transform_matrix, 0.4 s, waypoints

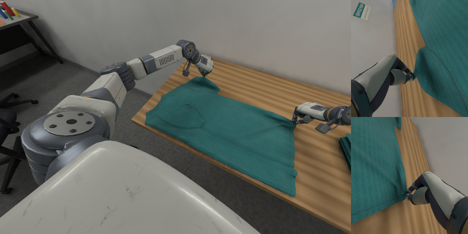R 724 -173 51, 21 -8 -97, 52 85 4, 0, tips 15 39 125, 17 49 125, 7 45 63, -10 43 56, -22 42 51. L 723 328 79, 45 22 -86, -44 90 0, 0, tips 15 -43 125, 16 -56 127, 6 -45 63, -10 -43 56, -22 -42 51. Base. Head 39 54. Camera 106 45 560, 46 37 -81, 63 -78 0
right matrix: -0.827 0.522 0.208 0.724 0.516 0.852 -0.084 -0.173 -0.221 0.038 -0.974 0.051; gripper: 0.000; thumb: 0.015 0.039 0.125; index: 0.017 0.049 0.125; middle: 0.007 0.045 0.063; ring: -0.010 0.043 0.056; little: -0.022 0.042 0.051
left matrix: -0.774 -0.444 0.452 0.723 -0.385 0.896 0.220 0.328 -0.503 -0.004 -0.864 0.079; gripper: 0.000; thumb: 0.015 -0.043 0.125; index: 0.016 -0.056 0.127; middle: 0.006 -0.045 0.063; ring: -0.010 -0.043 0.056; little: -0.022 -0.042 0.051
base: 0.000 0.000 0.000
head: 0.677 0.947

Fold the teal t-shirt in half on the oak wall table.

right matrix: -0.813 0.518 0.266 0.710 0.520 0.851 -0.069 -0.173 -0.262 0.083 -0.962 0.060; thumb: 0.021 0.080 0.102; index: 0.026 0.011 0.100; middle: 0.007 0.044 0.064; ring: -0.010 0.043 0.055; little: -0.021 0.042 0.051
left matrix: -0.794 -0.442 0.417 0.685 -0.389 0.897 0.210 0.321 -0.467 0.005 -0.884 0.114; thumb: 0.021 -0.085 0.103; index: 0.026 -0.012 0.101; ring: -0.010 -0.042 0.056; little: -0.021 -0.042 0.051
